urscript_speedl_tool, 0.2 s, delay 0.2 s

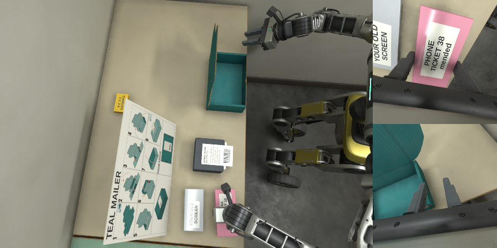R 248 873 595, -72 66 21, 28 0 96, 32. L 154 958 -58, 0 100 0, 100 0 2, 74. Base. Camera 1011, 1 96 27, 100 -1 0

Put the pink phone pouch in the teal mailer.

speedl(in_tool([0.000, 0.000, 0.000, 0.00, 0.00, 0.00]), a=5) # right
rq_move(180) # right
speedl(in_tool([-0.001, 0.001, -0.112, 0.00, 0.00, 0.00]), a=5) # left
rq_move(89) # left
set_base([0.000, 0.000, 0.00])
